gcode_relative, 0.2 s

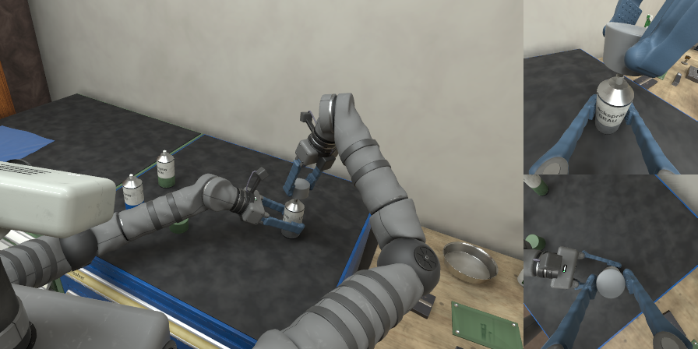R 638 -293 1154, 26 22 -94, 65 -76 0, 51. L 641 -295 1035, 31 -85 -44, -94 -34 0, 48. Camera -172 -281 1686, 84 9 -54, 16 -98 8

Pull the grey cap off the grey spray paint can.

T1 G91 G1 X-24.6 Y-25.1 Z-2.9 A0.0 B0.0 C0.0 S32.7
T2 G91 G1 X0.0 Y0.0 Z0.0 A0.0 B0.0 C0.0 S81.8
